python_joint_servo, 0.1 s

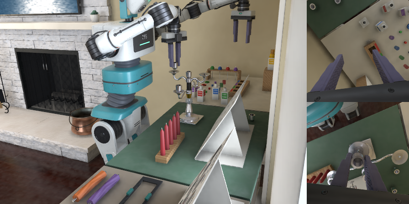R joints 115 -8 -86 98 -66 87 -43, 257 114 1084, 0 0 -100, 50 87 0, 29. L joints 122 50 -111 53 -76 106 -112, 520 480 1159, 0 0 -100, -92 39 0, 70. Torso joints 399. Base. Camera 857 -1291 1426, -44 83 -34, 89 45 -5
right.servo_j([2.002, -0.140, -1.502, 1.718, -1.145, 1.514, -0.759])
right.gripper.move(0.029)
left.servo_j([2.136, 0.876, -1.934, 0.932, -1.333, 1.851, -1.948])
left.gripper.move(0.070)
torso.move(0.399)
base.move(0.000, 0.000, 0.000)

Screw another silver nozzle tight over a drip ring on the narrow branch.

right.servo_j([2.002, -0.150, -1.504, 1.719, -1.147, 1.509, -0.749])
right.gripper.move(0.018)
